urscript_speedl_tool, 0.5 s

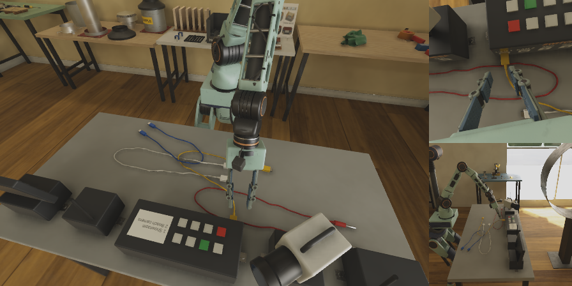R 77 519 272, -2 93 -37, -100 0 6, 41. Base. Camera 1398, 0 72 70, 100 0 0

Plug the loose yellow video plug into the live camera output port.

speedl(in_tool([-0.172, -0.121, -0.081, 0.55, -0.01, -1.34]), a=5)
rq_move(161)
set_base([0.000, 0.000, 0.000])
